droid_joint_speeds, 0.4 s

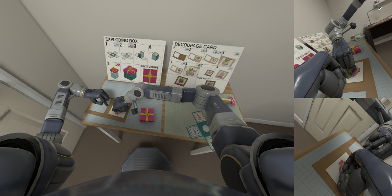R joints 6 65 -93 77 87 -43 -32, 389 171 -3, -1 11 -99, -9 99 11, 0, tips 18 36 106, 18 59 108, 7 43 71, -10 41 63, -22 39 57. L joints 62 48 -62 62 109 -107 -82, 414 254 44, -23 -52 -82, -11 85 -51, 0, tips 21 -44 80, 17 -46 124, 6 -44 74, -10 -40 66, -22 -38 60. Torso joints 532. Base. Head 0 56. Camera 105 2 581, 56 0 -83, 0 -100 0

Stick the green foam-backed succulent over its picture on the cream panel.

[0.00, 0.00, 0.00, 0.00, 0.00, 0.00, 0.00, 1.00, 0.000, 0.000, 0.000, 0.000, 0.000, 0.000, 0.000, 0.000, 0.000, 0.000, 0.000, 0.000, 0.000, 0.000, 0.000, 0.12, -0.15, -0.04, 0.14, -0.09, 0.07, 0.03, 1.00, 0.000, 0.000, 0.000, 0.000, 0.000, 0.000, 0.000, 0.000, 0.000, 0.000, 0.000, 0.000, 0.000, 0.000, 0.000, 0.000, 0.000, 0.000, 0.000, 0.00, 0.00]
